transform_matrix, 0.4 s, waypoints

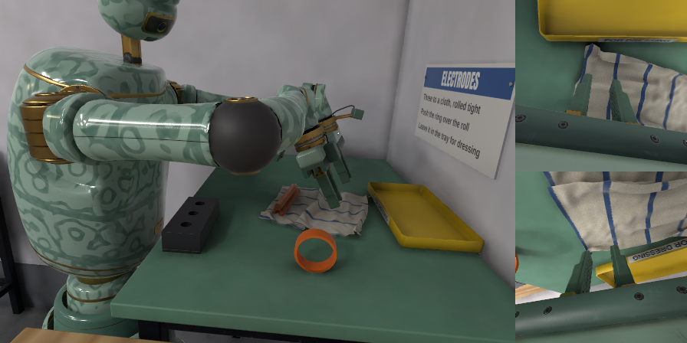R 570 -91 925, 45 -12 -88, 27 96 1, 27. L 621 70 925, 45 -12 -88, -27 -96 0, 26. Base. Camera 446 -752 1184, -5 95 -30, 100 6 3
right matrix: -0.851 0.270 0.451 0.570 0.242 0.963 -0.119 -0.091 -0.466 0.008 -0.885 0.925; gripper: 0.027
left matrix: 0.852 -0.267 0.451 0.621 -0.238 -0.964 -0.122 0.070 0.467 -0.003 -0.884 0.925; gripper: 0.026
base: 0.000 0.000 0.000

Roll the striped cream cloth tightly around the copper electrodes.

right matrix: -0.650 0.704 0.284 0.582 0.701 0.701 -0.133 -0.099 -0.293 0.113 -0.950 0.930
left matrix: 0.915 0.255 0.312 0.636 0.276 -0.961 -0.021 0.071 0.295 0.106 -0.950 0.929; gripper: 0.029
